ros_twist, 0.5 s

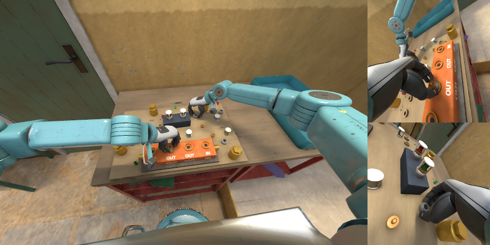R 610 -136 31, 0 0 -100, 63 78 0, 24, tips 15 25 124, 24 64 125, 6 64 125. L 399 13 94, 0 0 -100, -61 79 0, 28, tips 15 -25 125, 24 -68 125, 6 -68 126. Base. Head -8 51. Camera 159 -10 536, 62 -8 -78, -13 -99 0

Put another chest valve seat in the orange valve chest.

right_twist: {linear: {x: 0.000, y: 0.000, z: 0.018}, angular: {x: 0.00, y: 0.00, z: 0.00}}
right_gripper: {position: 0.008}
right_thumb: {thumb_x: 0.002, thumb_y: 0.011, thumb_z: -0.002}
right_index: {index_x: 0.000, index_y: -0.003, index_z: -0.002}
right_middle: {middle_x: 0.002, middle_y: -0.007, middle_z: -0.002}
left_twist: {linear: {x: 0.000, y: 0.000, z: 0.020}, angular: {x: 0.00, y: 0.00, z: 0.00}}
left_gripper: {position: 0.028}
left_thumb: {thumb_x: 0.000, thumb_y: 0.000, thumb_z: 0.000}
left_index: {index_x: 0.000, index_y: 0.000, index_z: 0.000}
left_middle: {middle_x: 0.000, middle_y: 0.000, middle_z: 0.000}
cmd_vel: {linear: {x: 0.000, y: 0.000}, angular: {z: 0.000}}
head: {pan: 0.00, tilt: 0.00}
